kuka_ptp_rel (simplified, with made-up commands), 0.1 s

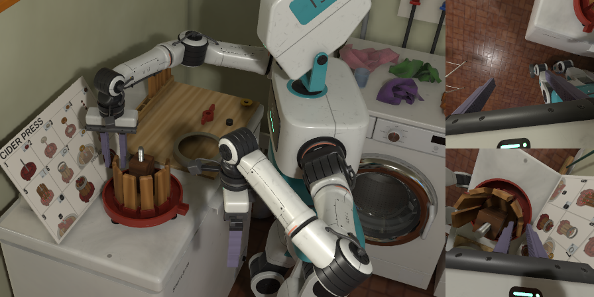R joints 99 6 -93 56 -82 94 -35, 563 -35 165, 0 0 -100, 100 -8 0, 32. L joints 153 83 -117 131 -61 111 -128, 270 340 259, 0 0 -100, 0 -100 0, 128. Torso joints 379. Base. Camera 377 1271 1243, -6 -78 -62, -100 5 5

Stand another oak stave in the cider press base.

R: PTP_REL {A1 0.97, A2 -0.27, A3 0.47, A4 -0.69, A5 0.46, A6 1.07, A7 -0.30}
